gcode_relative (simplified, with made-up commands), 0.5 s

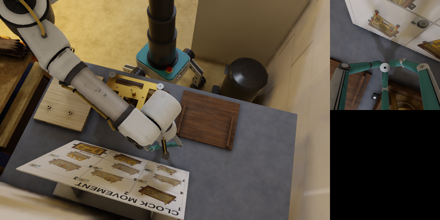R 427 -546 24, 1 -1 -100, -96 -26 0, 18, tips 0 -16 199, 14 8 199, -13 8 199. Base. Camera 573 -717 872, -23 30 -93, 79 61 0

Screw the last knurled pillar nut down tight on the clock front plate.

G91 G1 X-42.8 Y-3.3 Z77.7 A0.2 B0.1 C16.1 S3.7
